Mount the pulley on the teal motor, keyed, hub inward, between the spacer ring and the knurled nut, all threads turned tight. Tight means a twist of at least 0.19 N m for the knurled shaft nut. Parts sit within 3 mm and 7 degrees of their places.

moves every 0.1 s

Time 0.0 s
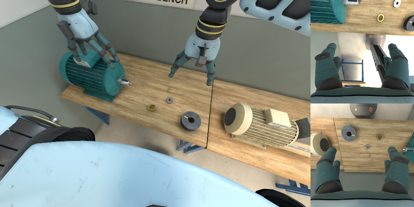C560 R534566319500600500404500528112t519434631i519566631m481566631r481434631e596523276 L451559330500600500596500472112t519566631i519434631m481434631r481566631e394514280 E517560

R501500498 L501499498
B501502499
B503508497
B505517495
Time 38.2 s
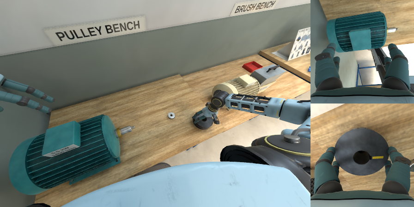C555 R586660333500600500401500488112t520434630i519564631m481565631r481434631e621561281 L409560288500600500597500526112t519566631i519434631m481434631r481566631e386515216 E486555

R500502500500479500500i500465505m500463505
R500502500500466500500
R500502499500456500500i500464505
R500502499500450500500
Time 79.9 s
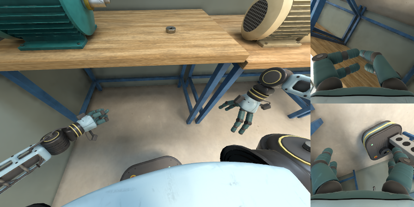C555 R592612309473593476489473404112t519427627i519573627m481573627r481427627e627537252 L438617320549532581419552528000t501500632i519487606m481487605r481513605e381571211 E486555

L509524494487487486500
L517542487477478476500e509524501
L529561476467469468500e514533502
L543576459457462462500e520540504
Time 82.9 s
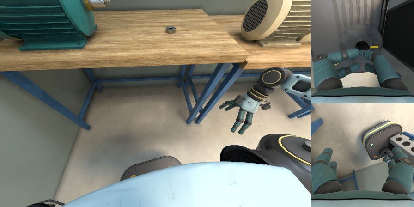C555 R592612309473593476489473404112t519427627i519573627m481573627r481427627e627537252 L494680224510599490526487404000t501500632i519487605m481487605r481513605e414611219 E486555

hold
L500500500
L500501500
L500506499
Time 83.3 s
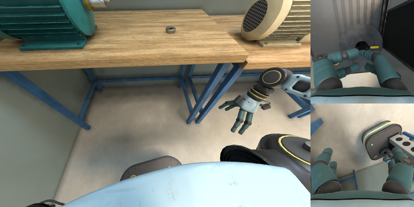C555 R592612309473593476490473404112t519427627i519573627m481573627r481427627e627537252 L494680224511599490526487404000t501500632i519487605m481487605r481513605e414611219 E486555

L500512499
L500517499e504502504
L500518500
L500518500
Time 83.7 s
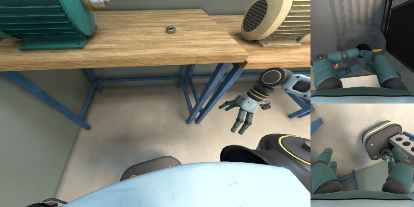C555 R592612309473593476490473404112t519427627i519573627m481573627r481427627e627537252 L494686224510599490526487404000t501500632i519487605m481487605r481513605e415611220 E486555

L500516499
L500511499
L500505500
L503501507
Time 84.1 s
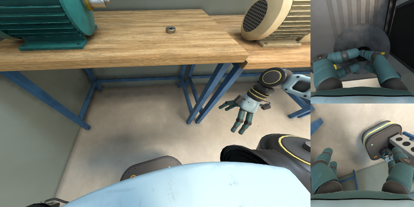C555 R592612309473593476489473404112t519427627i519573627m481573627r481427627e627537252 L494689224511599490526487404000t501500632i519487605m481487605r481513605e416612220 E486555

L507500514501500500500
L510500520502500500500
L510500521503500500500
L512499524503499499500
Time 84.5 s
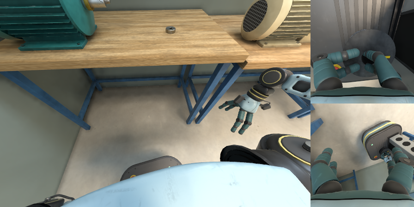C555 R592612309473593477489473404112t519427627i519573627m481573627r481427627e627537252 L497689229510599491525489404004t501508634i519487605m481487605r481513605e418613222 E486555

L514500526503499499500t500496499
L513500527503499499500t500491498
L512501526504499499500
L512501524t501488496
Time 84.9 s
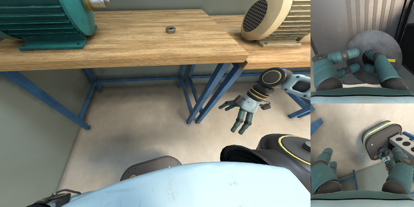C555 R592612309473593476489473404112t519427627i519573627m481573627r481427627e627537252 L500689236510599493525490404011t500515636i519487605m481487605r481512604e422614225 E486555

L513501527504499499500t501484495r500501502
L516502529505499498500e514504515
L515502530t502473492
L515501530505498499500t502470491
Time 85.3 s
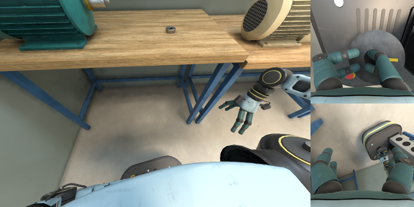C555 R592612309473593477489473404112t519427627i519573627m481573627r481427627e627537252 L504689244511599495525492403014t500518637i519487605m481487605r481513606e425615230 E486555

L514502531505498499500t502468489
L513502530505498499500t502467488
L512502530505498499500t502467487
L512502530505499499500t503467487r500501500
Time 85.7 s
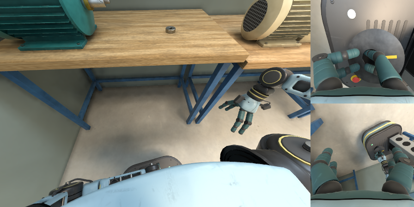C555 R592612309473593477489473404112t519427627i519573627m481573627r481427627e627537252 L508689251511599497525495403008t500512636i519487605m481487605r481512605e430616233 E486555

L512502531506499499500t503467486
L512502530t503467485
L511502528505498499500t503467484
L507502521t503470485r500502502
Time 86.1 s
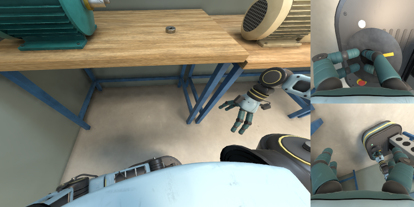C555 R592612309473593476489473404112t519427627i519573627m481573627r481427627e627537252 L511689258511599500526497403001t501504634i519487605m481487605r481511603e434616236 E486555

L504502515t503470484
Lt503470484r500503503
Lt503471484
Lr500504504
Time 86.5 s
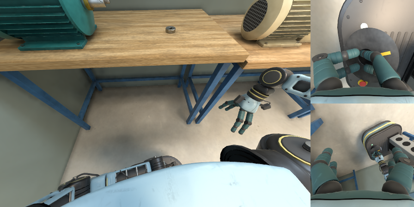C555 R592612309473593477489473404112t519427627i519573627m481573627r481427627e627537252 L512688260511599500526497403000t501498632i519487605m481487605r481510603e435616237 E486555

Lr500505504
L499503508
Lt503477486r500506505
Lt502478487
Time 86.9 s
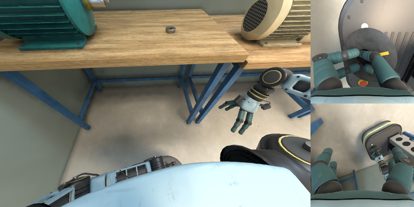C555 R592612309473593476489473404112t519427627i519573627m481573627r481427627e627537252 L512688260512599501526498404000t501494630i519487605m481487605r481511603e435616237 E486555

Lt502480488
Lr500507506
hold
hold
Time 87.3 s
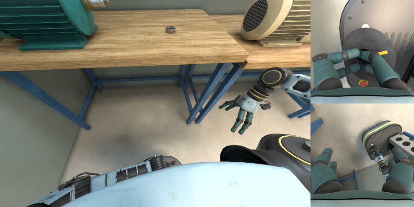C555 R592612309473593476489473404112t519427627i519573627m481573627r481427627e627537252 L512688261512599501526498404000t501491629i519487605m481487605r481511603e435616237 E486555

Lt502483490r500508507
Lt502485491
Lt502486492
Lt502488493r500509507
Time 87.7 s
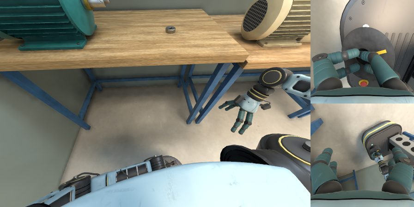C555 R592612309473593476489473404112t519427627i519573627m481573627r481427627e627537252 L512688261512599501526498404000t501489628i519487605m481487605r481511603e435616237 E486555

Lt502490494r500509508
L497505502t502491495r500510508
L495505498502500500500t502492496
L494505494t502493496r500510509
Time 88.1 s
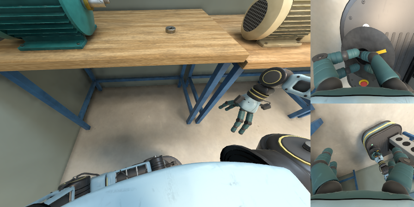C555 R592612309473593476489473404112t519427627i519573627m481573627r481427627e627537252 L512688260511599502526499403000t502489628i519487605m481487605r481512604e435616237 E486555

L493505491t502495497r500511509
L493502492t502496498
L494494494t501497499e491498499
L495484498t501498500r500506505
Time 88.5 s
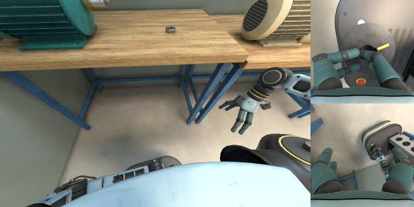C555 R592612309473593476489473404112t519427627i519573627m481573627r481427627e627537252 L510687257512599502526499403000t503498632i519487605m481487605r481521612e433616235 E486555

L496473501r500497498
L497468501t500494497r500494496
L499469499t499503501r500493495
L499475499t498507502r500494495
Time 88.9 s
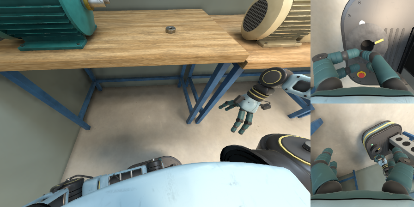C555 R592612309473593476490473404112t519427627i519573627m481573627r481427627e627537252 L510677257512599503526500404000t502494630i519487605m481487605r481516609e430615235 E486555

L499485500r500496496
L500493500r500497497
Lt500502501
hold
hold
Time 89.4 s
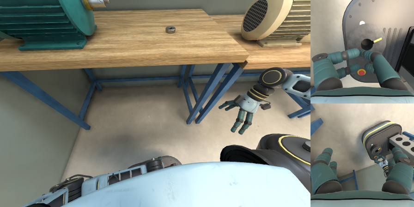C555 R592612309473593476489473404112t519427627i519573627m481573627r481427627e627537252 L510674257511599503526500404000t501500632i519487605m481487605r481513606e430615236 E486555

Lt500502501i500499502m500499502r500501502
Lt503520505i500487513m500487513r500513513
Lt507550504i500458522m500457522r500542522
Lt512576491i500431512m500431512r500569512
Lt513572479i500432498m500432498r500568498
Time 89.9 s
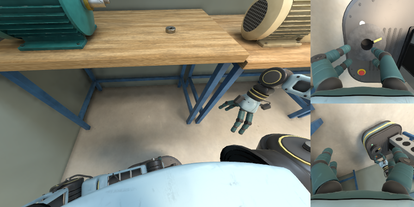C555 R592612309473593476489473404112t519427627i519573627m481573627r481427627e627537252 L510674257511599503526500404071t507543638i519456627m481456626r481544627e430615236 E486555

Lt511550477
Lt506525483i500477489
Lt503510491i500488492m500488492r500511492
hold
